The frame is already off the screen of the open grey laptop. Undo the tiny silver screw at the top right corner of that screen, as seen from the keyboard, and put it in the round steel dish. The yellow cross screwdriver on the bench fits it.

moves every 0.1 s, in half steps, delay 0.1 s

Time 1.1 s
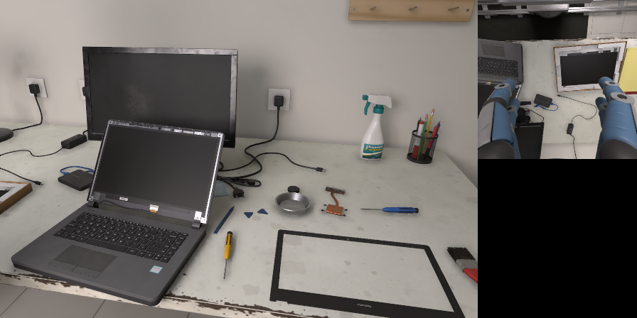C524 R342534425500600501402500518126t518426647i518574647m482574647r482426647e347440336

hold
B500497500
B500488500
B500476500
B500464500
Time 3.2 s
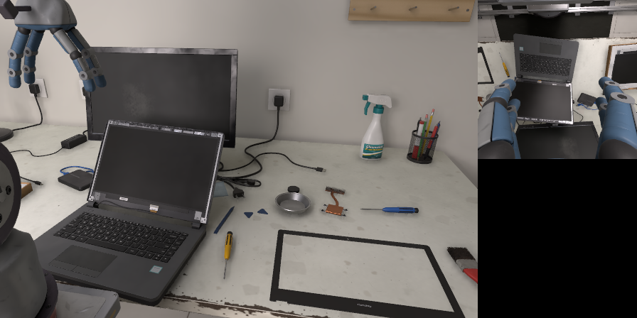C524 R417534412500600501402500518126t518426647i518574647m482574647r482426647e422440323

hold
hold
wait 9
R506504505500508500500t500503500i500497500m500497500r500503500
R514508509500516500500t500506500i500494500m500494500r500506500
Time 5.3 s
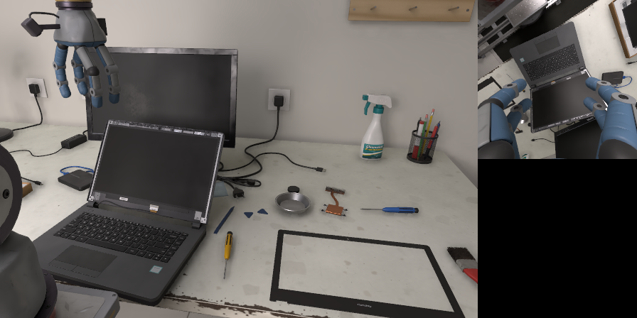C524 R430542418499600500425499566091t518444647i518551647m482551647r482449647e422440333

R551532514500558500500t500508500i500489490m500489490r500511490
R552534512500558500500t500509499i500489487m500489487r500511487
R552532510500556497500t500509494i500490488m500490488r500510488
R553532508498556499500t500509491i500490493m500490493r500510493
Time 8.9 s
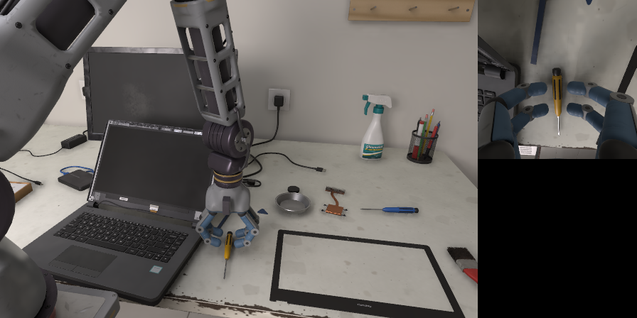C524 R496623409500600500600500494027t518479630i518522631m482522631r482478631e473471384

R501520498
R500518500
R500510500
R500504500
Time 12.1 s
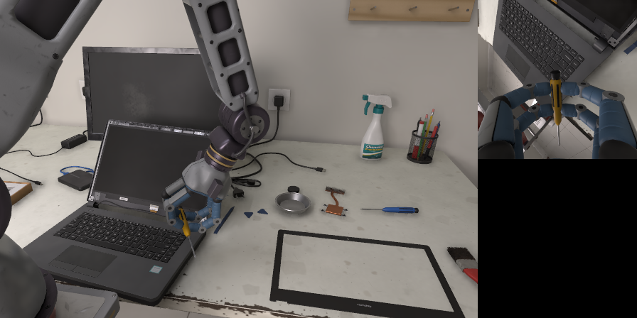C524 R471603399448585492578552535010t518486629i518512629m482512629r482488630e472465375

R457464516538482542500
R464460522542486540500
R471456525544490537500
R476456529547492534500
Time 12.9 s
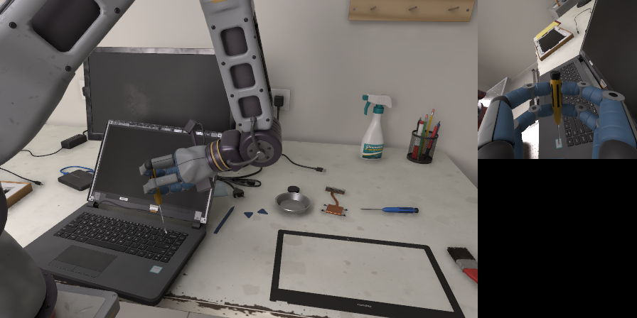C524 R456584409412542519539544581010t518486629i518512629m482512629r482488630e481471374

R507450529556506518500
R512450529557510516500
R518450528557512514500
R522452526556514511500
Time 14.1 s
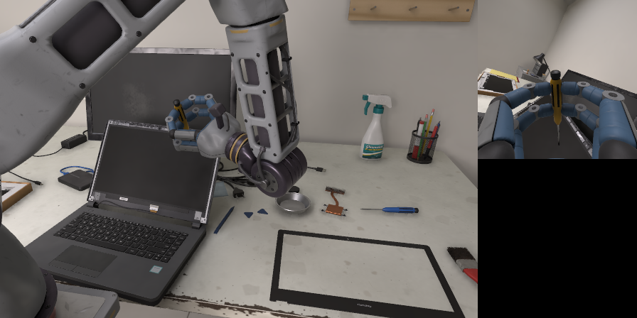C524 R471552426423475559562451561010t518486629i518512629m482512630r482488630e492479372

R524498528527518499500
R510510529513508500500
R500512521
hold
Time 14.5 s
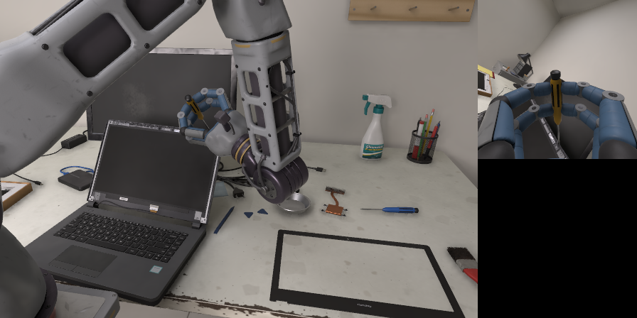C524 R476551431430464562568439542010t518486629i518512629m482512630r482488630e494484376

R500500500500502500500
hold
R500500500
hold
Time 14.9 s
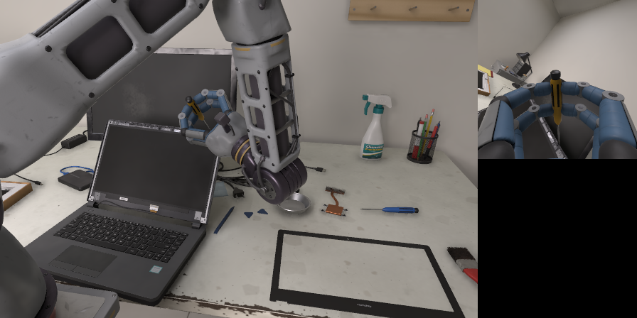C524 R476551432430464562568439541010t518486629i518512629m482512630r482488630e494485376

hold
R504510508
R507520514
R507520516
R504512514
R504508511
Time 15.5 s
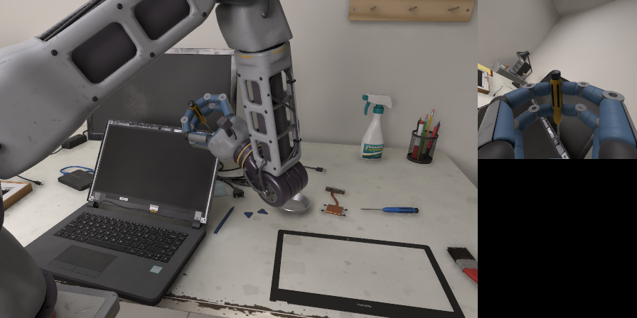C524 R477554435430464562568439541010t518486629i518512629m482512630r482488630e495488378

R505506509
R505508512
R506512515
R504516517
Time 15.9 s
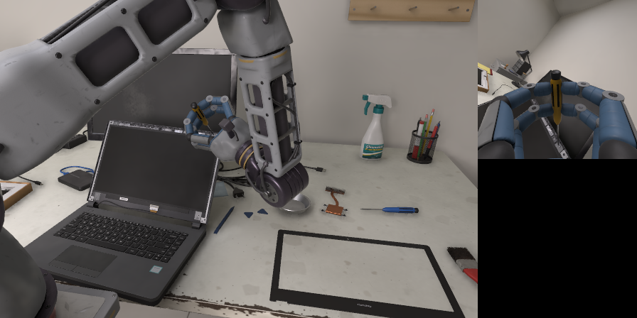C524 R478556437430464562568439541010t518486629i518512629m482512630r482487630e496490380

R506516518
R506516518
R506518518
R506518518
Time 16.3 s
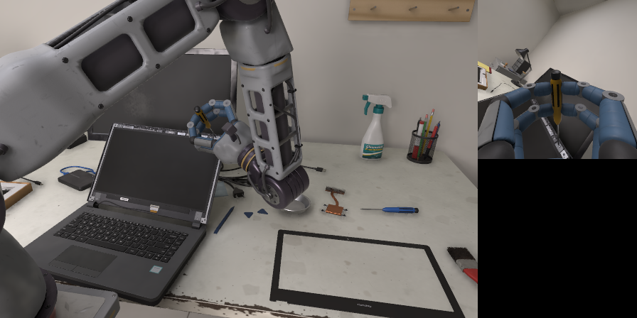C524 R480559441430464562568439541010t518487629i518512629m482512630r482487630e496494382

R504516517
R504510511
hold
hold
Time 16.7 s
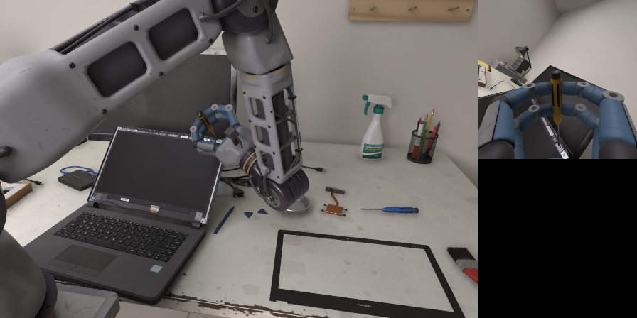C524 R480563444430464562568439541010t518487629i518512629m482512630r482487630e497497385

hold
R498492493
R497484485
R497482482
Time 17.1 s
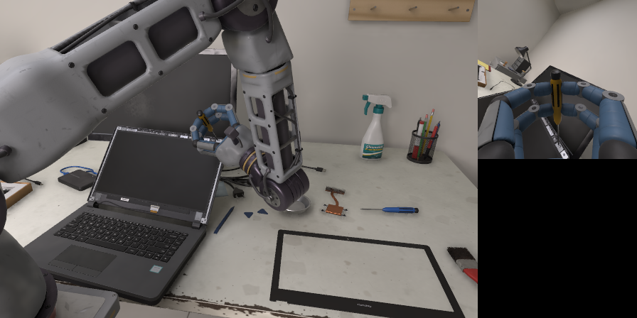C524 R480561443430464562568439541010t518487629i518512629m482512630r482488630e497496384

R502486486
R502494494500498500500
R502502501
hold
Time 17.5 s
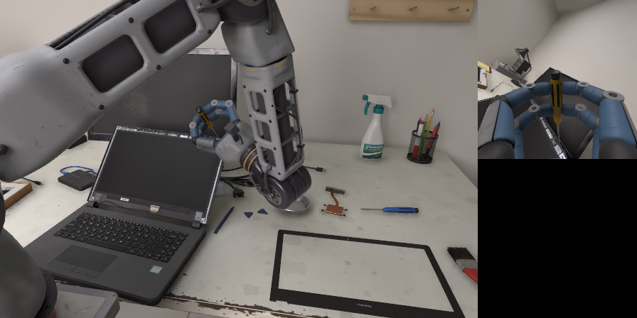C524 R480559441430464562568439541010t518487629i518512629m482512630r482488630e497494382

R500502503
hold
R500500500
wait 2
R502502501
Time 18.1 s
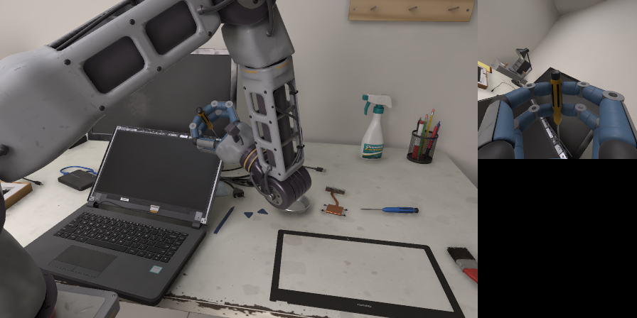C524 R480560441430464562568439541010t518487629i518512629m482512630r482488630e497494383

hold
R500504503
R502504504
R500504506
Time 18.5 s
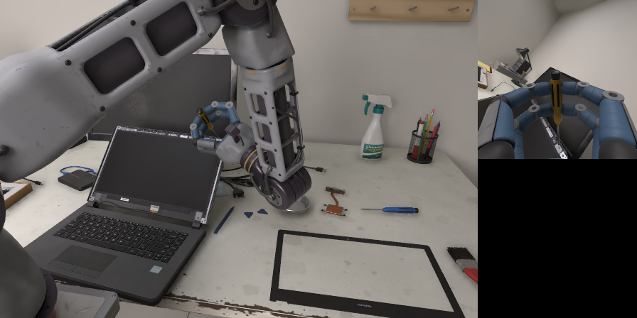C524 R481560441430464562568439541010t518487629i518512629m482512630r482488630e497495383

R502504504
R502504504
R502504504
R500506506
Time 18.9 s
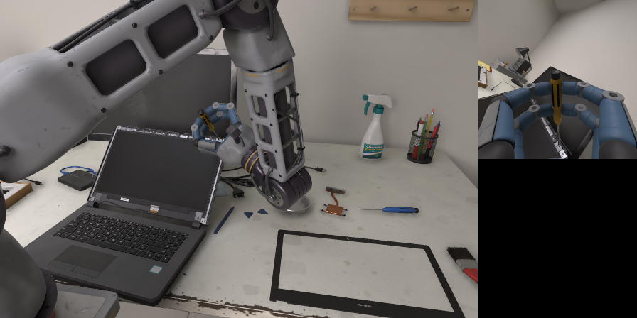C524 R481561442430464561568439541010t518487629i518512629m482512630r482488630e497496383

R502506504
R502508507
R502512510
R504514511
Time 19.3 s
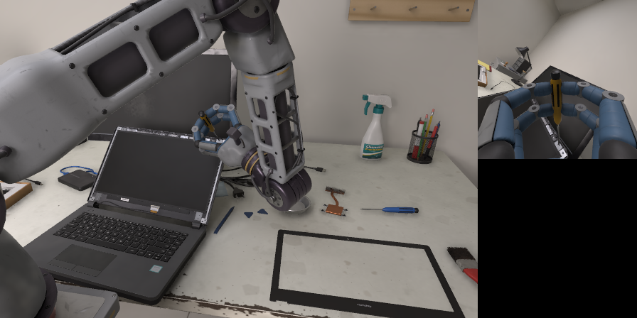C524 R481563444430464562568439541010t518487629i518512629m482512630r482488630e497497384

R504514511
R504514511
R504512511
hold
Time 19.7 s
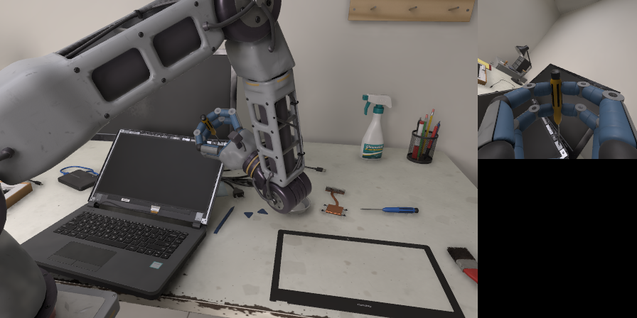C524 R482565446430464562568439541010t518487629i518512629m482512630r482488630e498500386

hold
hold
R500502500496492492500
R500500500493480481500t500508494m500488493r500514491
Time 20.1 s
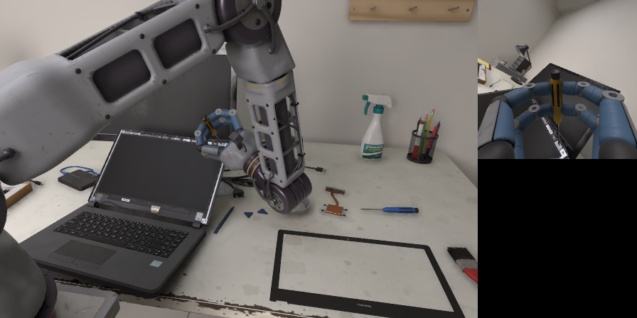C524 R482566446430464561567439542010t518487629i518512629m482512630r482488630e498501386

R502498501489468470500
R500500503487458463500
R500500503486454457500
R500500503485454456500
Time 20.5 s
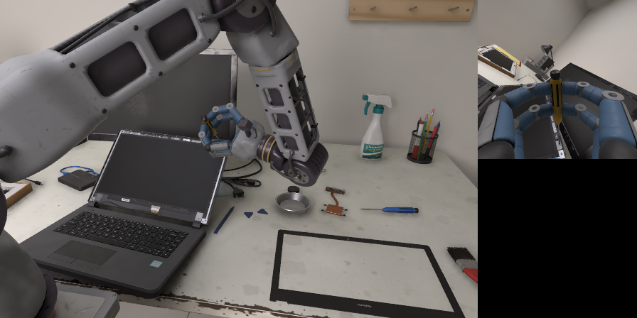C524 R482566446411487543540431560009t518487629i518512629m482512629r482488630e496497386

R502500501485454456500i500491497
R502500501485454456500
R500500503485454456500
R500500503485454456500
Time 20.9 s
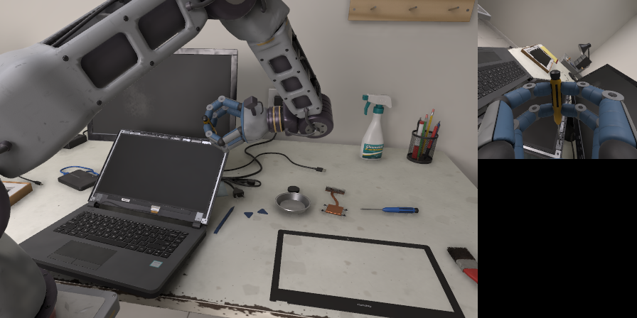C524 R482567445403520512495432573009t518486629i518512629m482512629r482488630e491493389

R500502503485454456500
R499500502485454456500
R499500502485452456500
R499500502484452457500m500489495
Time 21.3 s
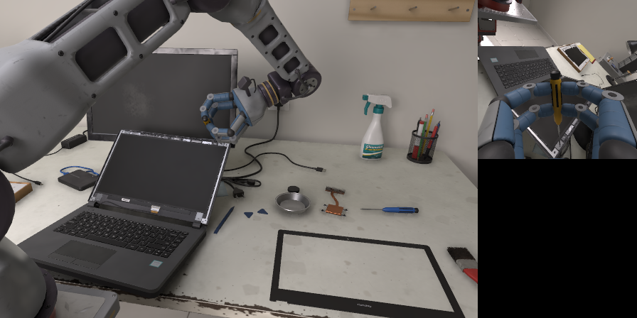C524 R482568444415548478452448571009t518486629i518512629m482512629r482488630e482491395

R500500503484454457500
R500500503485454456500
R499500502485454456500
R499502502485452456500
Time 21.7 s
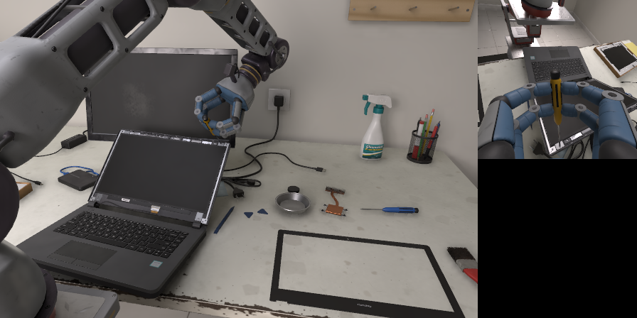C524 R483568444446566448419476553009t518486629i518512629m482512629r482488630e472489402

R499500502485452456500
R499500502485452456500
R499502502485454456500
R499502502485454456500
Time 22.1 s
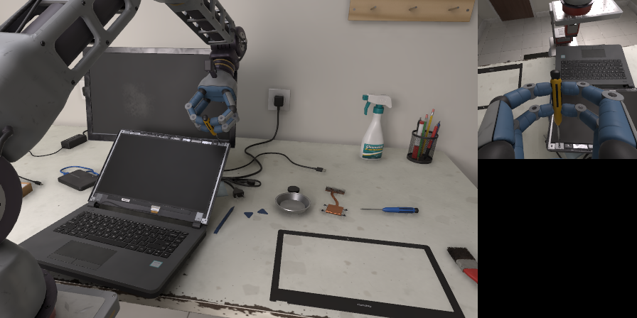C524 R484568443489570430403508524009t518487629i518512629m482512628r482488630e458486408

R499500502485452456500
R499500502485452456500
R499502502485454456500
R499502502485454456500i500491496m500490496
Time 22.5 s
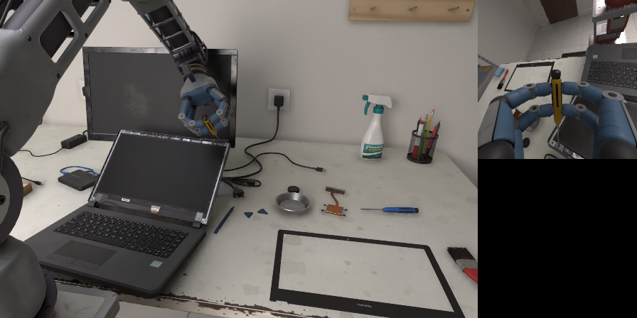C524 R485568443533559426408539490009t518487629i518512629m482511628r482488630e445483410

R499502502485452456500
R499502502485452456500
R499502502485452456500
R499502502485452456500
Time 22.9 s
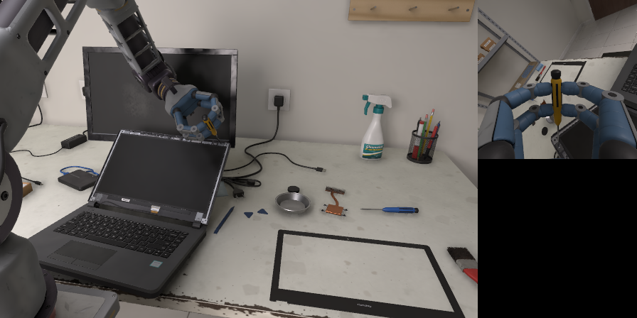C524 R486567443571535439434562458009t518487629i518512629m482511629r482488630e433482412

R499502502485454456500
R499502502485454456500
R499502502485452456500
R499502502485452456500
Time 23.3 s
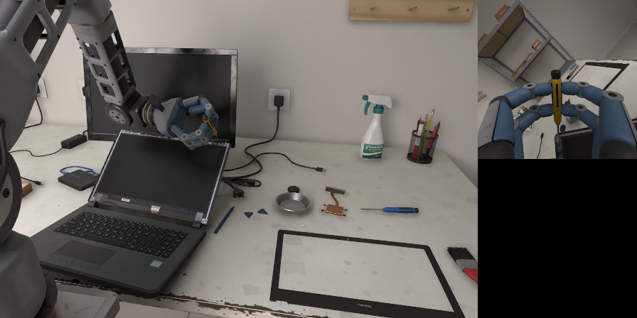C524 R486566444594503465473571435009t518487628i518512629m482512629r482488630e426485414

R500504500485454456500
R498504499484456457500
R499504502487462466500
R499502502491472474500
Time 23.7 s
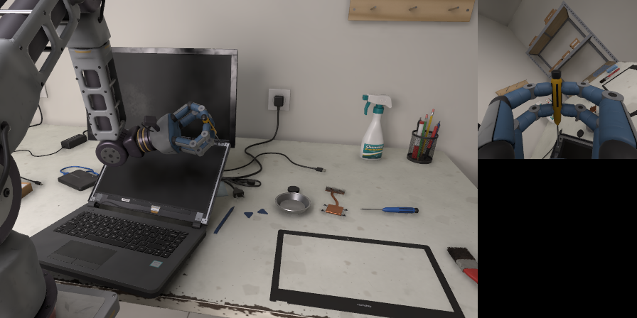C524 R486566445596472497517565426009t518487628i518512629m482511629r482488630e424492419

R500502500494484485500
hold
hold
hold
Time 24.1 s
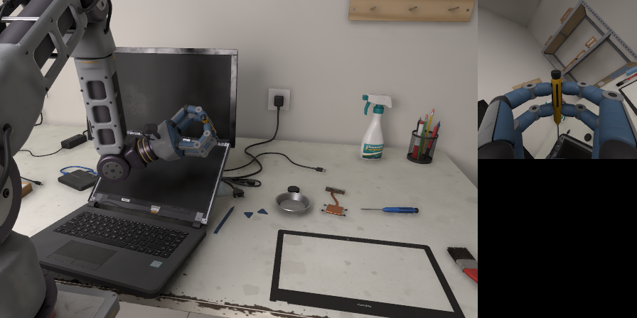C524 R486566445593464507530561426009t518487628i518512629m482511629r482488630e426496421

R500496497
R498490493
R496484489i500490495m500490497r500515490
R494482485
R494478479
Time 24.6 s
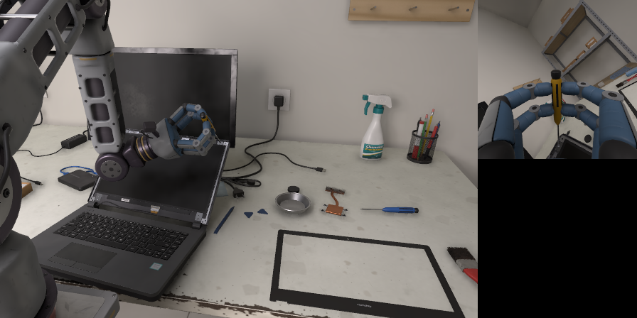C524 R486564444593464508530561426009t518487628i518512629m482512629r482488630e426494420

R494478479500502503500
R496484486504514511500
R498492496509530526500
R500496500515548544500
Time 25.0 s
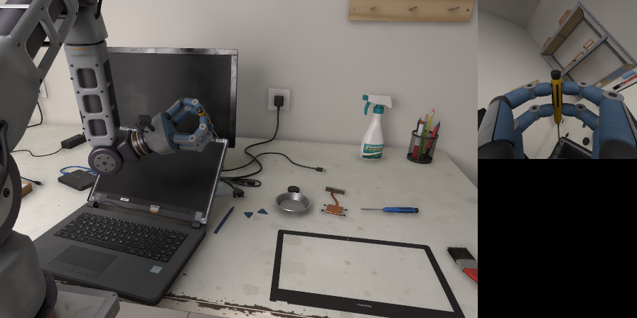C524 R484560440594467504525562426009t518487628i518512629m482512630r482488630e424488417

R500496500519562558500
R502498501520566564500
R502500501521568565500
R502500501523568563500
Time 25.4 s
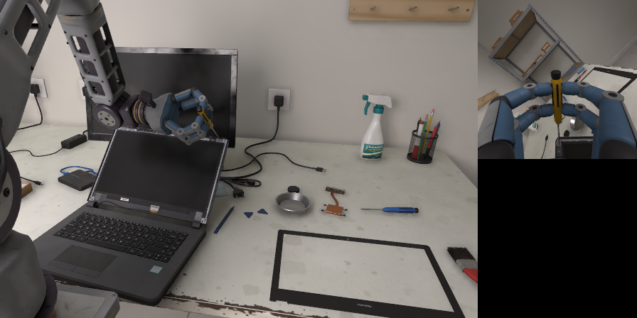C524 R484560439592506462470570436009t518487628i518512629m482512630r482488630e424478409

R502498501523568563500
R500498500521568565500t500507496m500489495
R501500498521568565500
R504500498521568565500
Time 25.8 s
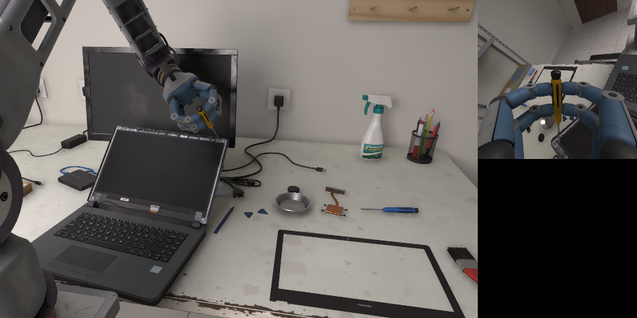C524 R483561438551550430417550475009t518487628i518512629m482512630r482488630e437476406

R503500497520568564500
R503502497520570564500
R503502497518570565500
R504502495520570566500
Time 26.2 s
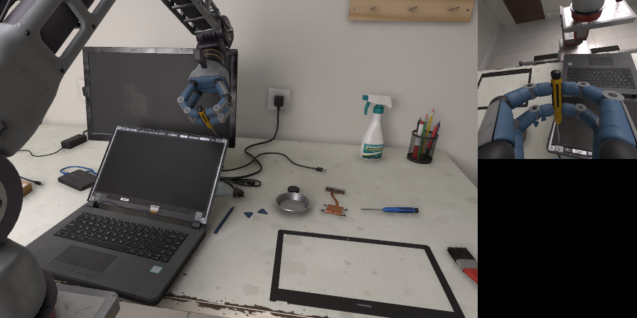C524 R482562438486571431404506526009t518487628i518512629m482512630r482488630e455479403

R501502496520568566500
R501502496520568564500
R500504494518570565500
R501504493520570566500
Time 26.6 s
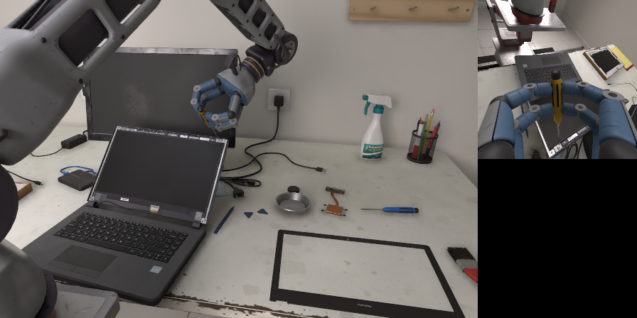C524 R481561439427558464435459564009t518487628i518512629m482512630r482488630e474483395

R500504494520570566500
R497504495520568566500
R497504495519568568500
R498504496520568566500
